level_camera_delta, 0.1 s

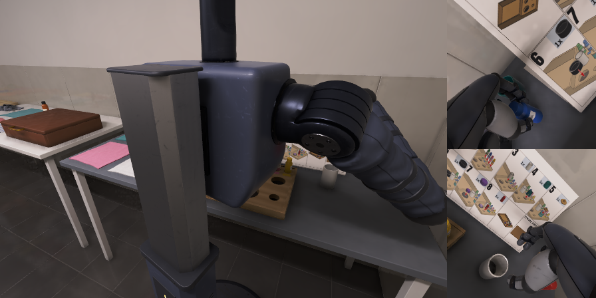R 427 346 735, 0 100 0, 33 0 94, 54, tips 15 12 124, 24 82 126, 7 81 126, -10 41 66, -22 39 60. L 124 476 1068, 0 100 0, -67 0 -74, 22, tips 15 -26 124, 24 -62 126, 6 -64 126, -9 -40 59, -21 -39 54. Base. Camera 534, -1 43 90, 100 2 0

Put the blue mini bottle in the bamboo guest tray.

R500500500500500500501t500500500i500500500m500500500r500500500l500500500 L499492499500500500485t501482495i498510497m500509497r500499498l500500499
